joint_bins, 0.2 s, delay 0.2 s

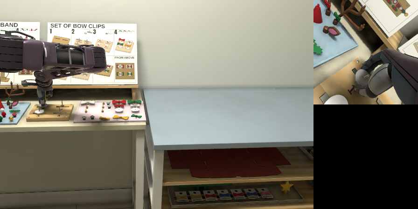R joints 77 25 -107 107 38 -50 63, 454 52 28, -2 1 -100, 76 65 -1, 32, tips 13 16 104, 20 59 106, 5 60 105, -8 35 51, -18 34 46. Torso joints 614. Base. Camera -618 -817 578, 88 28 -38, 31 -95 3

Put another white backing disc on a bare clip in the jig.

128 128 128 128 128 128 128 102 128 124 128 128 131 128 128 130 128 128 128 128 128 128 128 128 128 128 128
